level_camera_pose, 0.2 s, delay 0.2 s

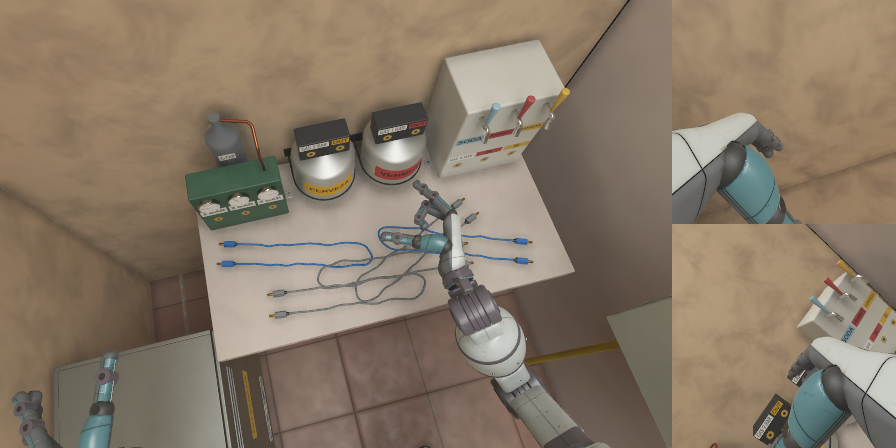R 147 891 380, -85 10 53, 53 -1 85, 86, tips 21 -14 152, 22 129 153, 9 55 94. L -388 677 20, -38 6 92, 89 -24 38, 119, tips 21 14 152, 30 -130 154, 6 -130 154. Base. Camera 1243, 0 93 37, 100 0 0
R537723345415510553553499585086t500500500i500500500m500500500 L403669255462506592589476538119t500500500i500500500m500500500 B500500500

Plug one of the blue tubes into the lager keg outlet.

R520732346416515553553499585065t500513501i500480502
